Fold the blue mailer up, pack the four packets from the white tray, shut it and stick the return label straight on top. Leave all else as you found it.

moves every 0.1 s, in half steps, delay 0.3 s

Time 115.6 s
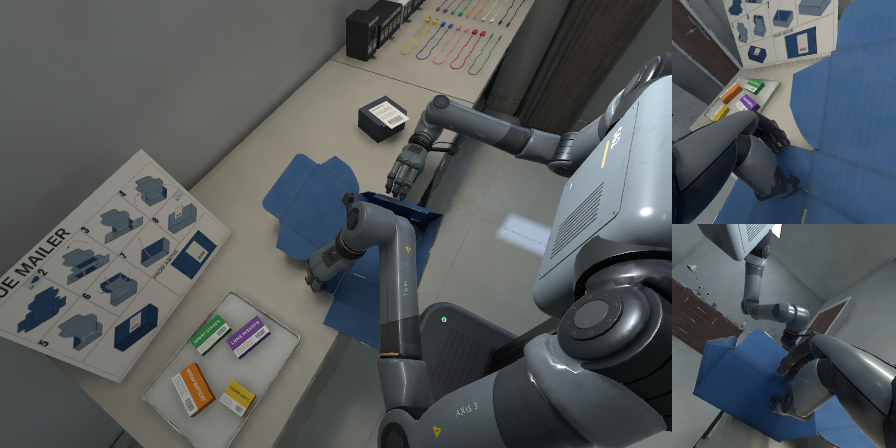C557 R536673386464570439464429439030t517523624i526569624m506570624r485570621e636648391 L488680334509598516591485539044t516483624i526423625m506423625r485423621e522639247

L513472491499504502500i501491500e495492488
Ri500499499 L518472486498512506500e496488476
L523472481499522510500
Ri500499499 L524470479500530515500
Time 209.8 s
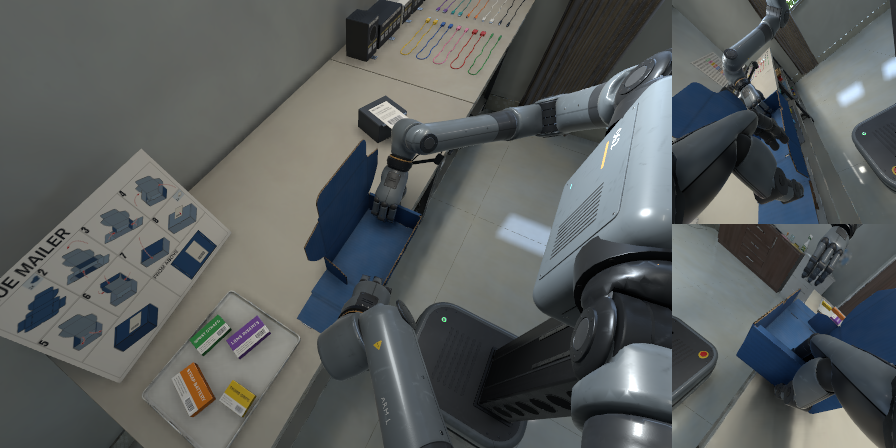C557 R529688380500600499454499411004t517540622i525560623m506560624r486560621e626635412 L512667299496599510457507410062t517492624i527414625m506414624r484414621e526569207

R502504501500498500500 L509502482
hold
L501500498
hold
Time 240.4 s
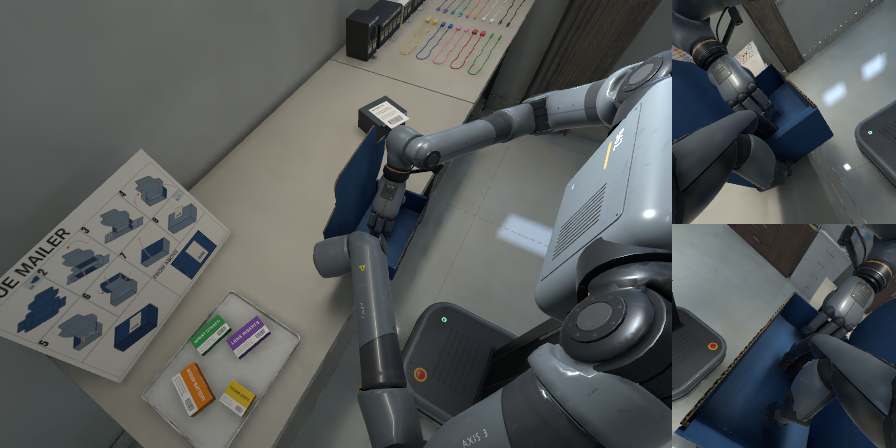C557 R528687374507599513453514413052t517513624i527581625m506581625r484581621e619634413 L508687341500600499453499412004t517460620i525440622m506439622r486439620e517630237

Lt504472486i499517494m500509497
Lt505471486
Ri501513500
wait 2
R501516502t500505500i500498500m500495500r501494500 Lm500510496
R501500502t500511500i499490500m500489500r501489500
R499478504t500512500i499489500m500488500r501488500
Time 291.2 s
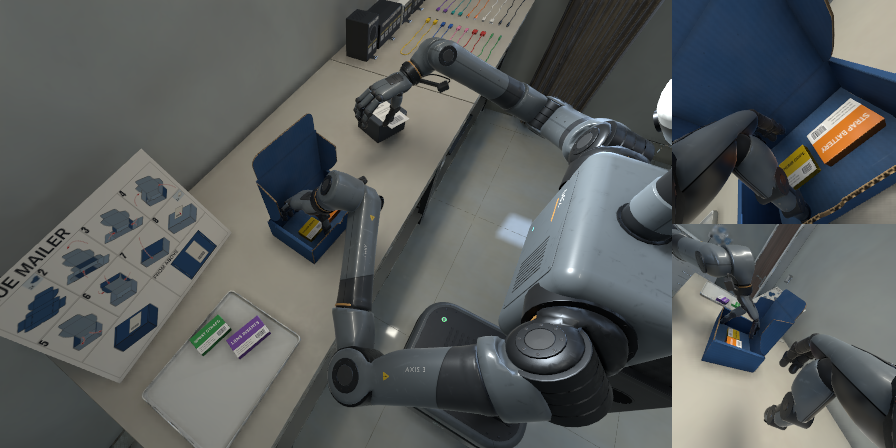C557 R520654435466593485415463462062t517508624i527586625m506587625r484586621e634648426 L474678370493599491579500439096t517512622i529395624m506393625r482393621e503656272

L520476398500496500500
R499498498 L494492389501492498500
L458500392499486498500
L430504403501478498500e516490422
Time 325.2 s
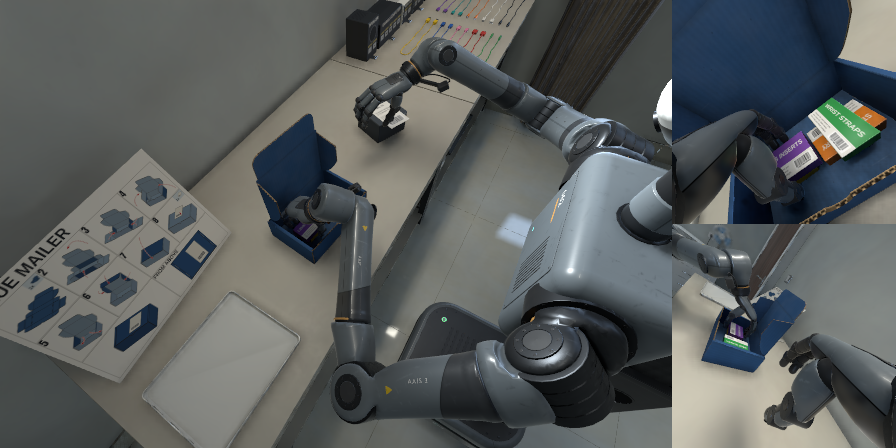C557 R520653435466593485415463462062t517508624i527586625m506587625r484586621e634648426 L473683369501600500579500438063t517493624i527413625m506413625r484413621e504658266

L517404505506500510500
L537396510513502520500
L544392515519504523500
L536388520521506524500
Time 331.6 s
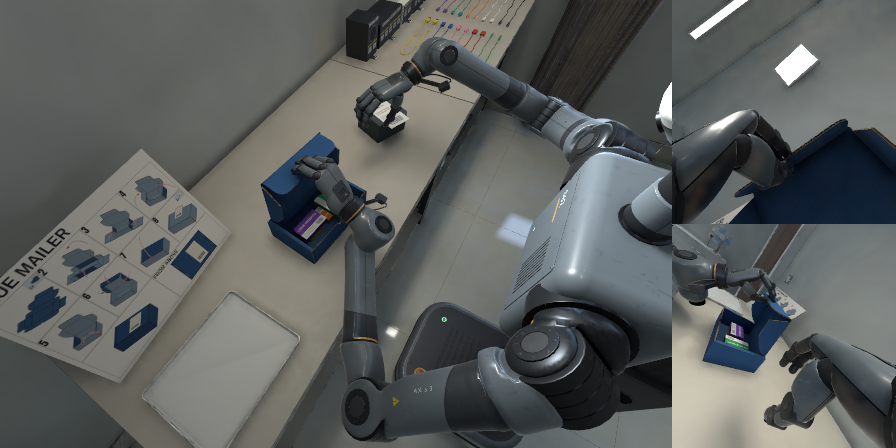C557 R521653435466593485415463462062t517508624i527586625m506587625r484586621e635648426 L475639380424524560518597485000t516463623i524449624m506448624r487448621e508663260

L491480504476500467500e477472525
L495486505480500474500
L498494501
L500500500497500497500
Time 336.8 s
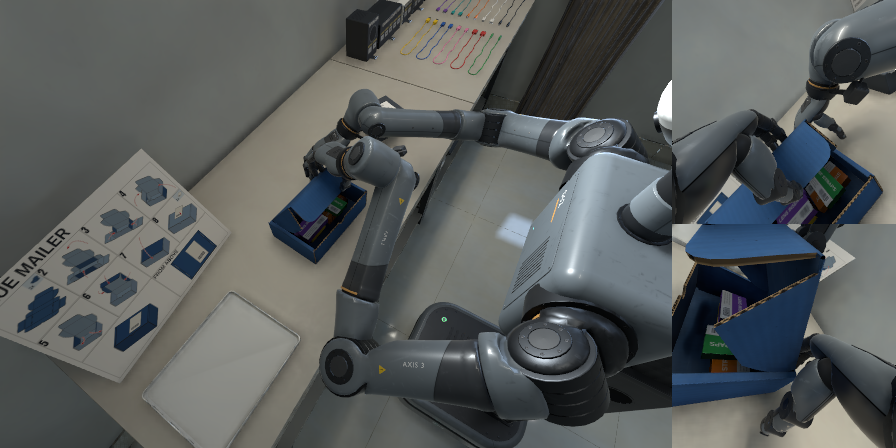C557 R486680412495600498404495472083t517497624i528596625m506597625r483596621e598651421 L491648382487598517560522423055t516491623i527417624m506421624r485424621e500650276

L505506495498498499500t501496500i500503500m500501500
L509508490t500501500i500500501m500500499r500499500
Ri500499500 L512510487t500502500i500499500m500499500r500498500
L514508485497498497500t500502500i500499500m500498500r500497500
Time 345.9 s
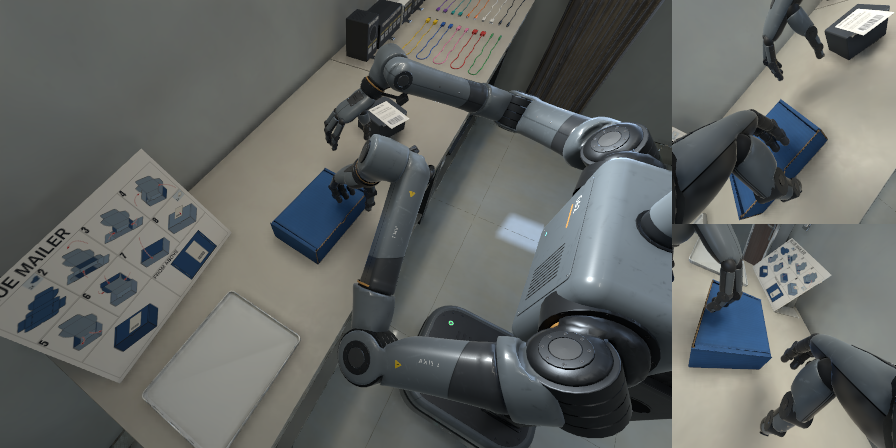C557 R504659424495600498405495468083t517497624i528596625m506597625r483596621e611641424 L508660371509599489564486425052t517487623i527419625m506419624r484418621e509652279

hold
hold
hold
hold
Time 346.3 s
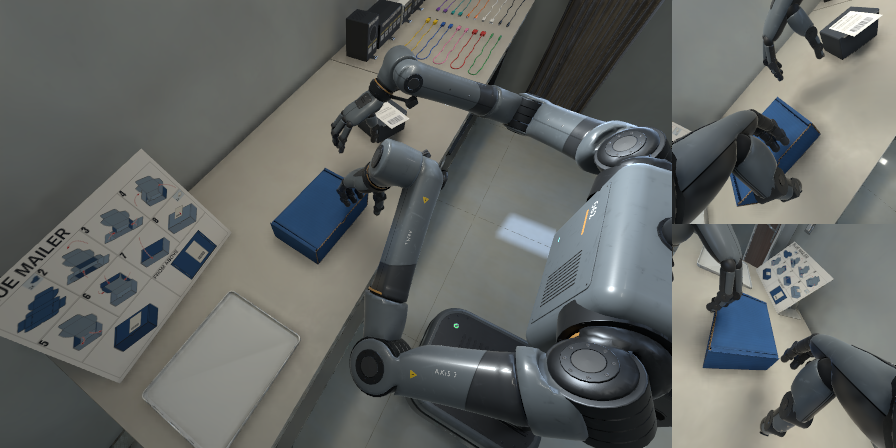C557 R506660422495600498405495468083t517497624i528596625m506597625r483596621e615641421 L510661369509599489565486425052t517487623i527419625m506419624r484418621e513652276

hold
hold
hold
R502498499
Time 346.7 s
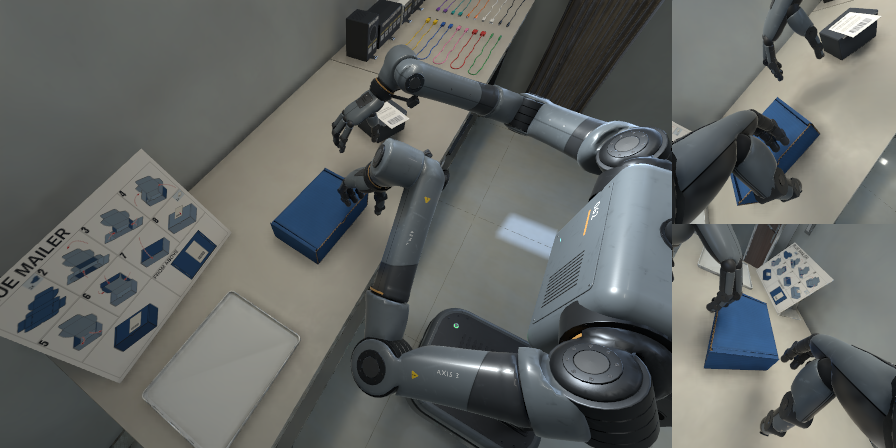C557 R507659421495600498405495468083t517497624i528596625m506597625r483596621e615641422 L511660369509599489565486425052t517487623i527419625m506419624r484418621e513652276

R517500506502512507500t500506500i500495500m500495500r501494500
R542502519506532518500t500511500i499490500m500489500r501489500
R566504525508546525500t500512500i499489500m500489500r501488500
R572502525509548527500t500511500i499489500m500488500r501488500
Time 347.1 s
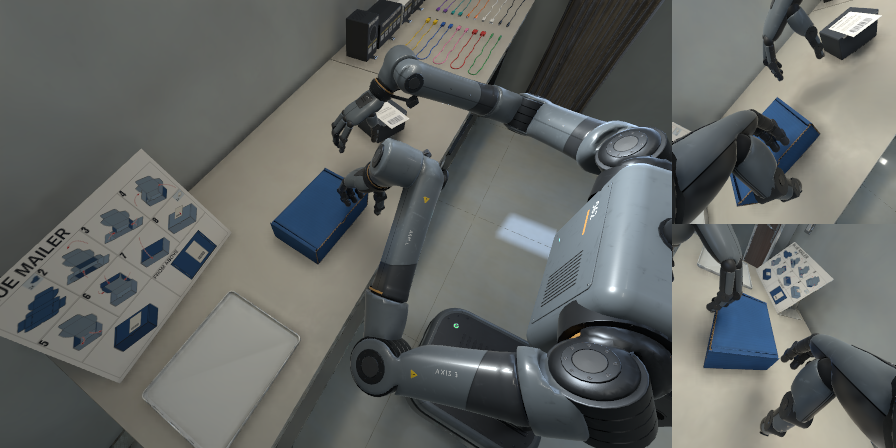C557 R507659422494600499405494469083t517497624i528596625m506597625r483596621e615641422 L511660369509599489565486425052t517487623i527419625m506419624r484418621e513652276

R568502524509548529500t500511500i499489500m500488500r501490500
R566504523509550527500t500503500i500499500m500499500r500496500e595548461
R566504525509550527500t501515498i499492499m500496499r500496500e578560448
R566504525509550527500t500501500i500496500m500497500
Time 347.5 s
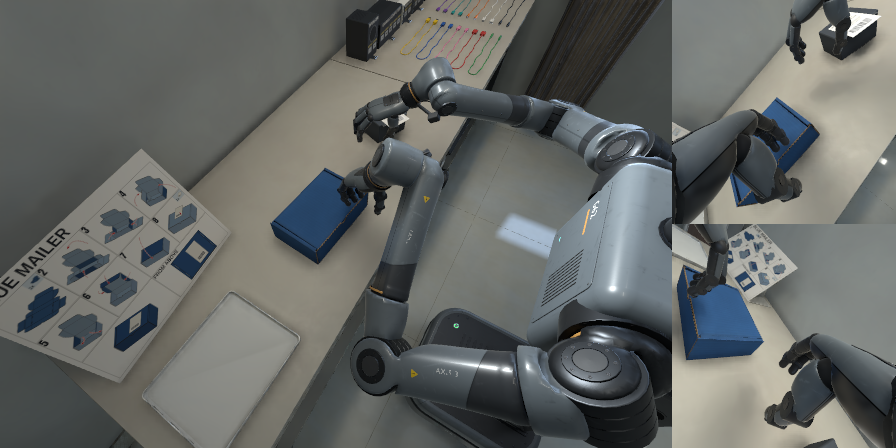C557 R520659428477597510403476501056t517510624i527583625m506583625r484582621e637647421 L511660369509599489565486425052t517487623i527419625m506419624r484418621e513652276

R568504526509550527500i500499500m500498500
R567502528509550527500t500511498i499492499m500494499
R565506527509550527500t499500500i500499500m500499500
R563510527511550528500t500499500
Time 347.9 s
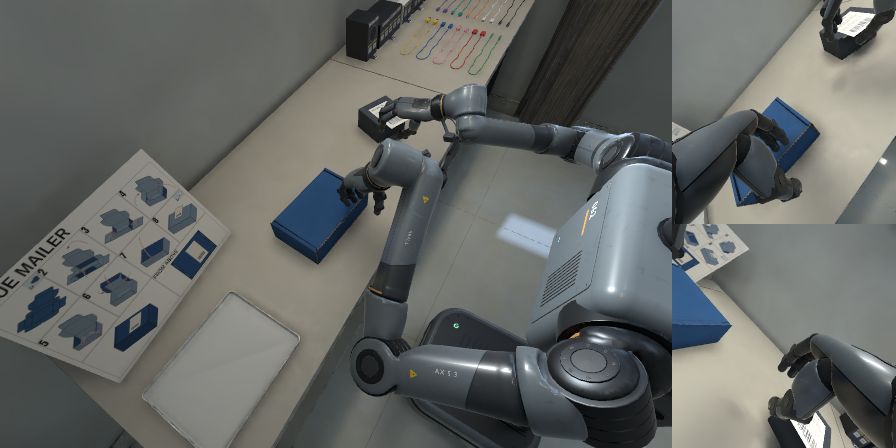C557 R534660433463589527417456533041t517519623i526576625m506577625r485576621e655659411 L511660369509599489565486425052t517487623i527419625m506419624r484418621e513652276

R550520532513546528500i500504500
R530536537518536527500i500502500
R507550537519520522500
R489558532520508518500e480530435
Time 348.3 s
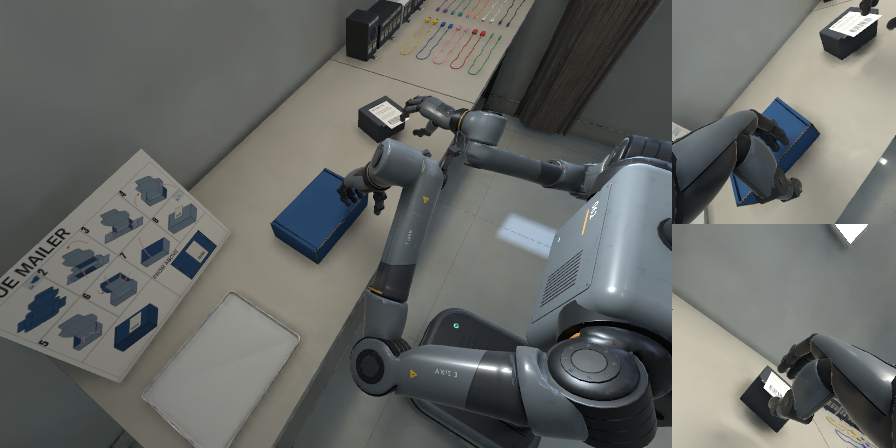C557 R548661440458577548445437555039t517520623i526574625m506576625r485576621e663674391 L511660369509599489565486425052t517487623i527419625m506419624r484418621e513652276

R484546523515502512500
R491524510
R498508501
hold
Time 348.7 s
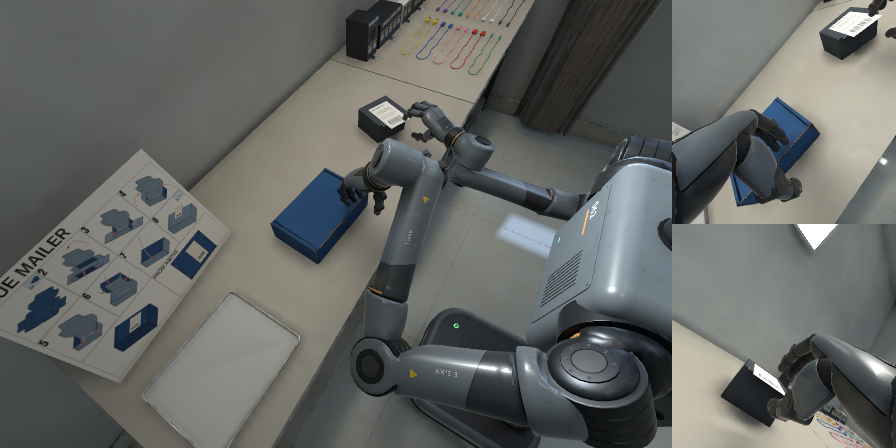C557 R549670448454563563463422551041t517518623i526576625m506576625r485576621e660683373 L511660369509599489565486425052t517487623i527419625m506419624r484418621e513652276

hold
R491502512t500505500i500495500m500495500r500495500 Lt500494501i499505500m500505501r501506500
R483502525 Lt500489501i499511500m500511501r501511500
R480502528i500495500m500495500r500495500 Lt500488500i499512499m500512500r501512500
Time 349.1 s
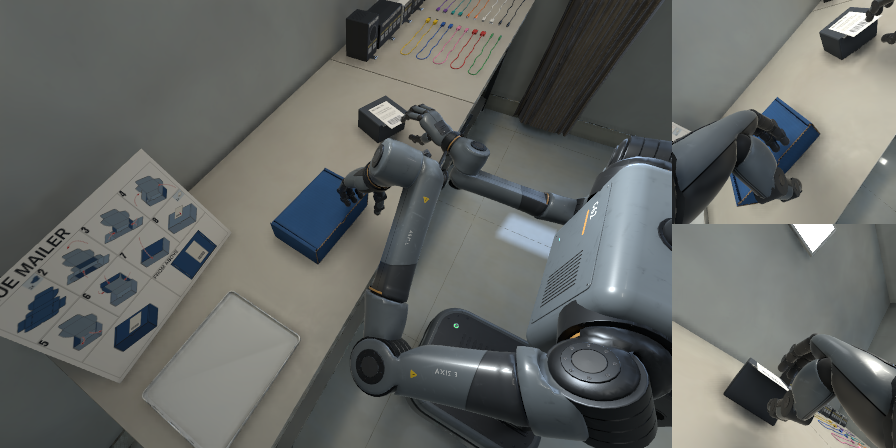C557 R548672448453561564464421550041t517518623i526576625m506576625r485576621e659684370 L511660369509599489565486425052t517487623i527419625m506419624r484418621e513652276

R480504528t500504500i500495500m500495500r500495500 Lt500490500i499508500m500511500r501511500
R480504528i500495500m500495500r500495500 Lt500496499i500503499m500502499
R481502524t500503500i500495500m500495500r500495500 Lt500501500i500501500m500502500r500502500
R488502513t500503500i500495500m500494500r500495500 Lt500501500r500501500
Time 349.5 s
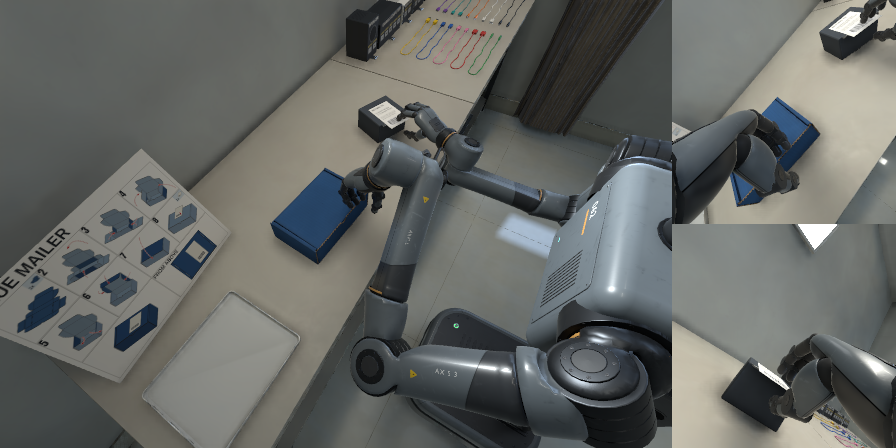C557 R544673454454561564464421550030t517523623i526570625m506570625r485570621e654685374 L511660369509599489565486425028t517475624i526431625m506431625r485431621e513652276

R497500503t500504500i500495500m500495500r500495500 Lt500494499i500504500m500503500
Rt500504500i500495500m500494500r500495500 Lt500498500i500501500m500502500
Rt500504500i500495500m500494500r500495500 Lt500497500i500501500
Rt500504500i500495500m500494500r500495500 Lt500493498i500503499m500503499
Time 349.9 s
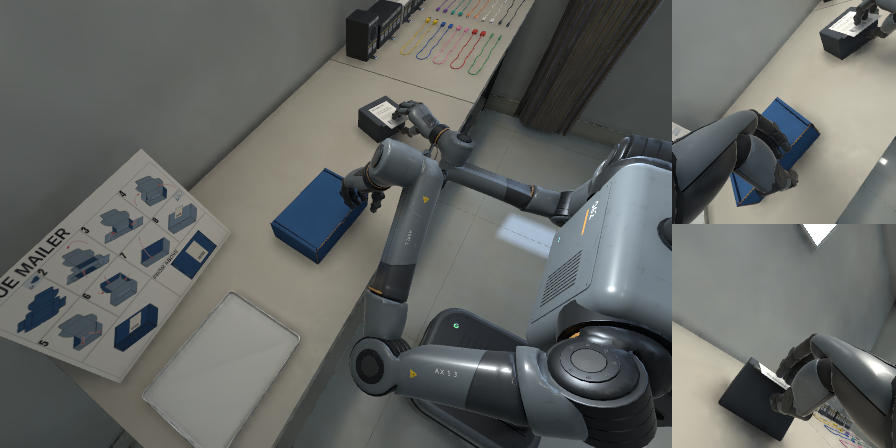C557 R541673458453562564464421550021t517526623i525564625m506564625r486564621e651685376 L511660369509599489565486425026t517475624i525432624m506433625r486434621e513652276

Rt500504500i499495500m500494500r500495500 Lt500498500i500501500m500501500
Rt500504500i499494500m500499499r500495500 Lt500494498i500504499m500502499
Rt500504500i499494500m500500499r500495500 Lt500504501i500499501m500499501
Rt500504500i500498500r500495500
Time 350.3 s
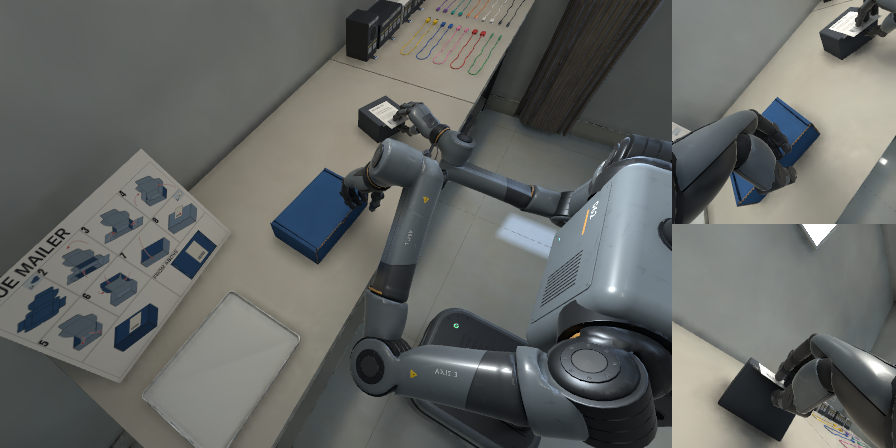C557 R542673457453561564464421550010t517531623i524558625m506558626r486558621e651685376 L511660369509599489565486425016t517468622i525435624m506436624r486434621e513652276

Rt500505500
Rt500506500r500499500
Rt500504499i500495499m500499500r500498499
Rt501508497i499492497m500498499r500497499
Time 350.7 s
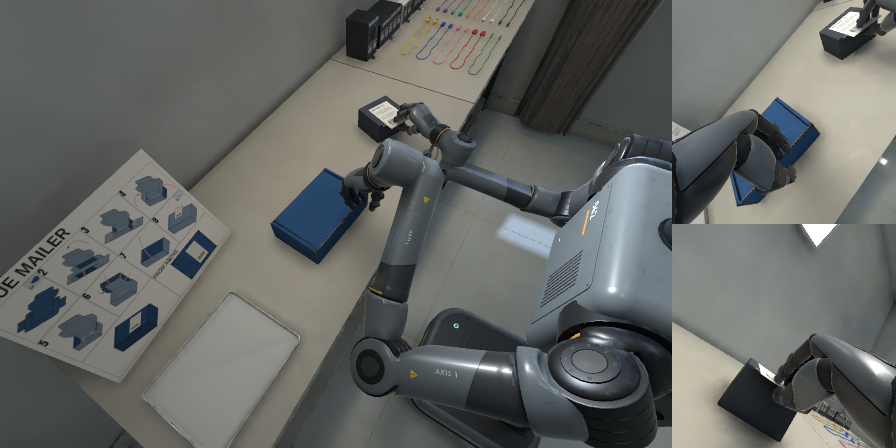C557 R542673457453561564464421550006t517534624i524555626m506558625r487553621e651685376 L511660369509599489565486425019t517470623i525435625m506435625r486434621e513652276

Rt501507497
Rt501508497i499492497m500497499r500497499
Ri499492498
hold
R499504502t501508498r500497499
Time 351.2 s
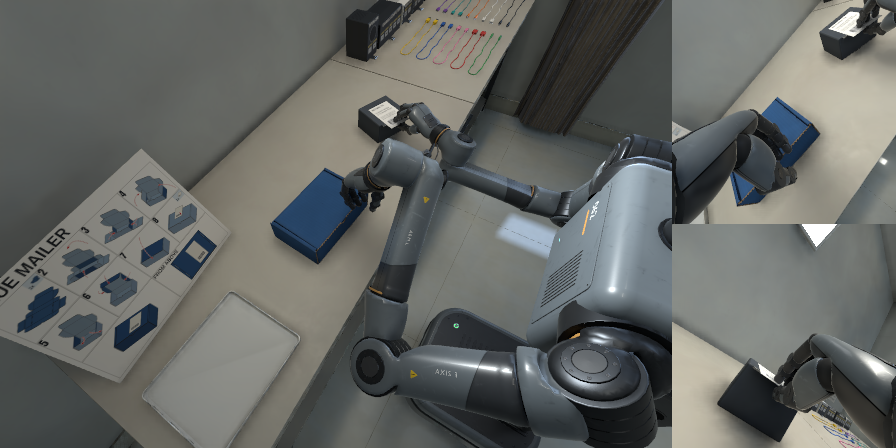C557 R542672457453561564464421550003t517535623i524555625m506556624r487553622e651685376 L511660369509599489565486425020t517471623i525434625m506435625r486434621e513652276

Rt501510498i499492497
R500502500t501511497i499491497m500497499
R503494495
R507486489t501512496i499490496r500497498
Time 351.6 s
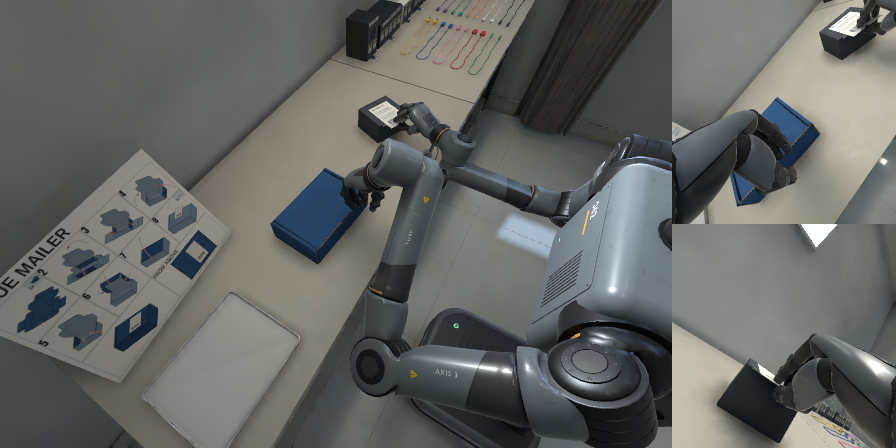C557 R542672457453561564464421549003t517536623i524554626m506556624r487552621e651685376 L511660369509599489565486425020t517471623i525434625m506435625r486434621e513652276

R513476483t501511496i499488495m500497498r500496498e518492509
R516466477t501511496i499487495m500496498r500497499
R517460475t502512496r500499500
R513458481
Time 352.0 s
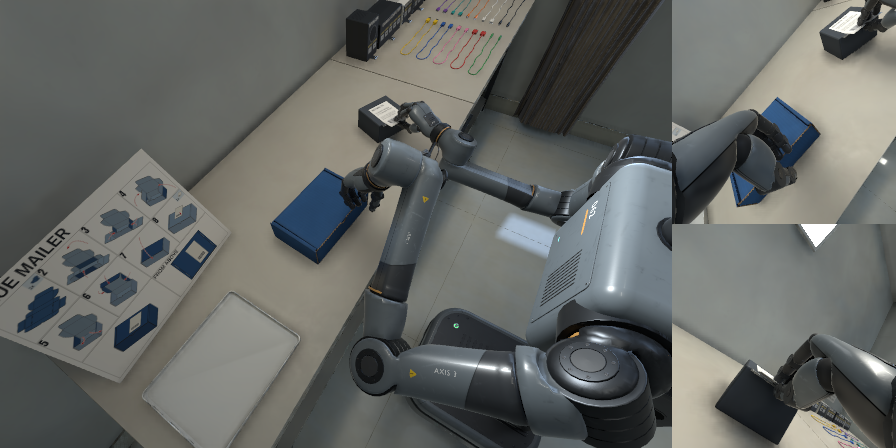C557 R542670457453561564464421550000t517539623i524553626m506555624r487552621e653684377 L511661370509599489565486425020t517471623i525434625m506435625r486434621e513652276

R511452480t502512496r500499500
R508442471
R487448447500496500500e494494517
R462462424500492500500e476500512
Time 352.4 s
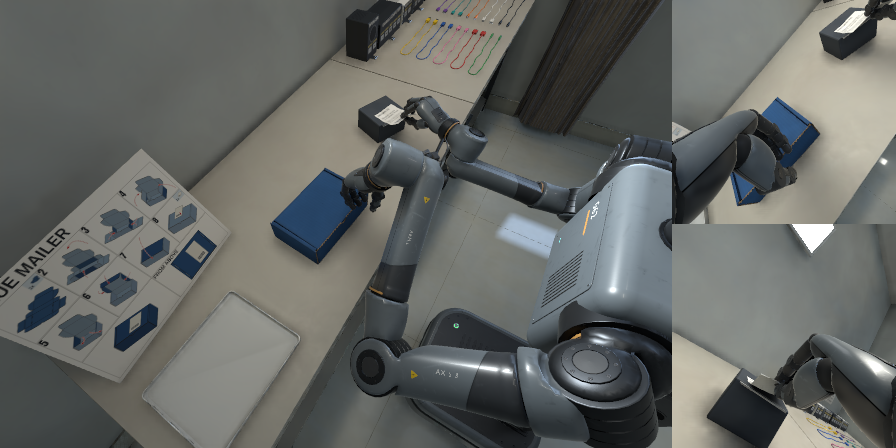C557 R546663452453561564464421550000t516540623i524550625m506554624r487550621e655683378 L511660369509599489565486425020t517471623i525434625m506435625r486434621e513652276

R442476413500490500500e458510503
R430486405500488500500e445514496
R428490405500488500500e442514493
R428492403500488500500e438512492 L494500498502502501500
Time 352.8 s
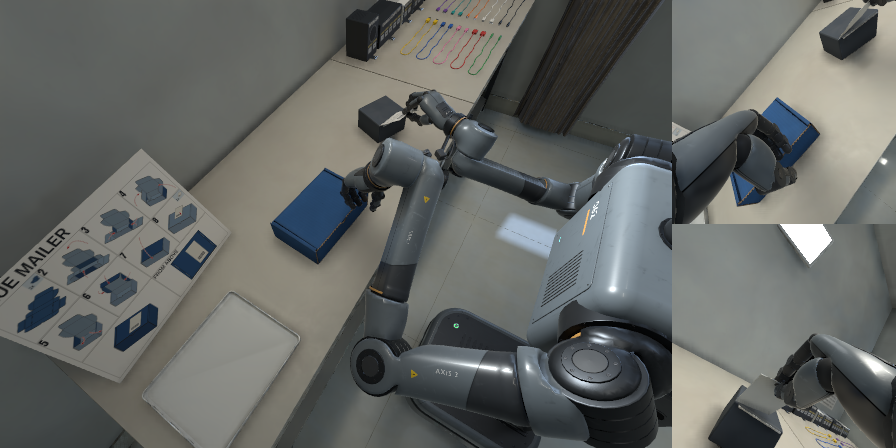C557 R543652441452561562463421549000t516540623i524550625m506554624r487549620e654682381 L511660369509599489565486425020t517471623i525434625m506435625r486434621e513652276

R430492405500488500500 L463500492511514505500
R428490405500486500500 L426500483523528508500
R427490400500486500500 L409502478529534510500
R428490403500488500500e430500484 L407502478529534510500
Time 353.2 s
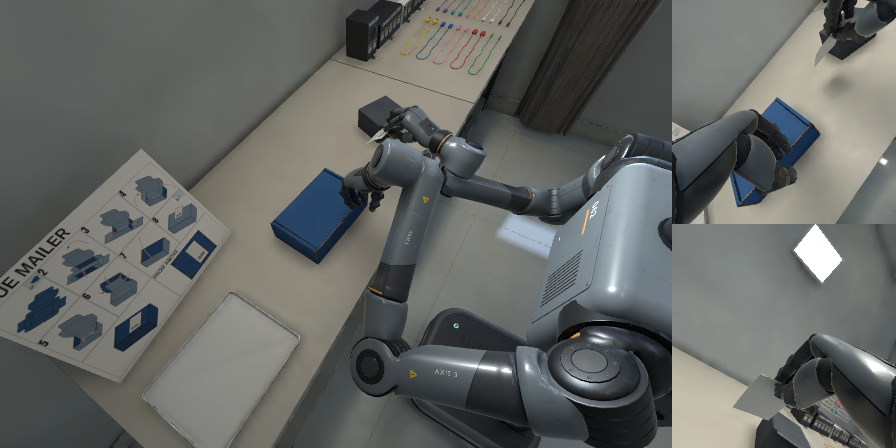C557 R525650417446561558458421545000t516540623i524550625m506554624r487549620e637686379 L510660369508599491563488423020t517471623i525434625m506435625r486434621e513653273

R430490405500488500500e429494486 L408502480529534510500
R430492405498486499500e426484506 L409502483528536511500
R427494407498486499500e425474526 L406504480528536511500
R429498424500488500500e427466535 L406504480529534510500
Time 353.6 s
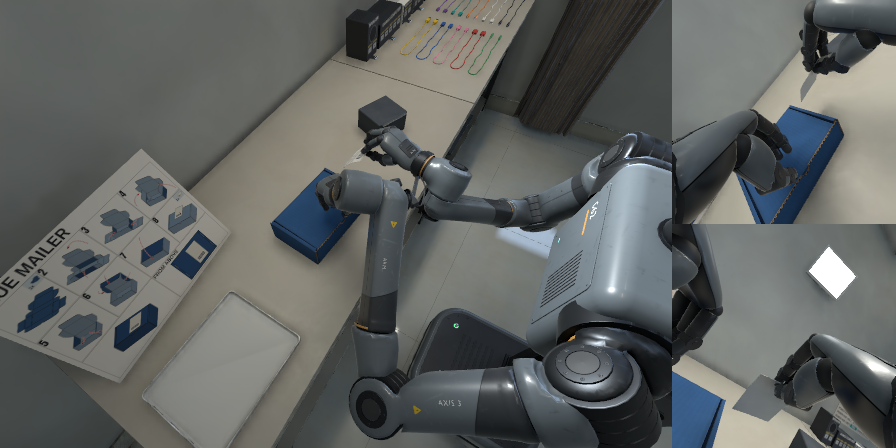C557 R511648398441561553455421541000t516540623i524550625m506554624r487549620e625686376 L492660366501600507545506411020t517471623i525434625m506435625r486434621e513654260

R435506464e445470527 L406504480530534510500
R446516502t503512496i499491497m500495498r500499500 L416502482529532510500
R470512513 L449500491517520506500
R492504506 L484498498
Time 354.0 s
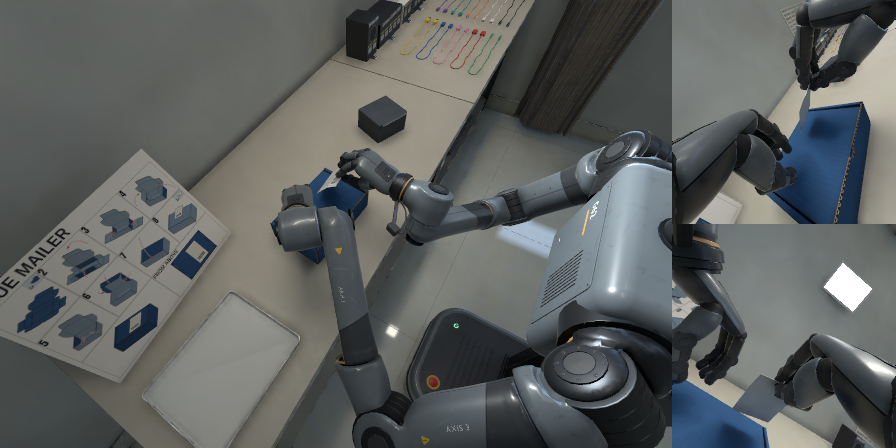C557 R495646378437561548451421537000t516540623i524550625m506554624r487549620e609681379 L472661362498596528519528406020t517472623i525434625m506435625r486434621e513654252

R501498502500498500500
hold
R500500500
hold
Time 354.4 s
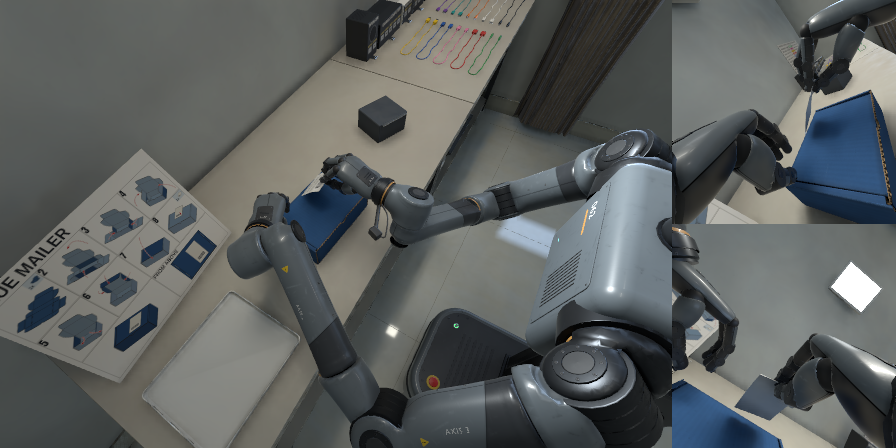C557 R487649379437561547451421537000t516539623i524550625m506553623r487548620e604678381 L460661360499591541503541409020t517472623i525434625m506435625r486434621e512653252

hold
hold
L500502500
hold
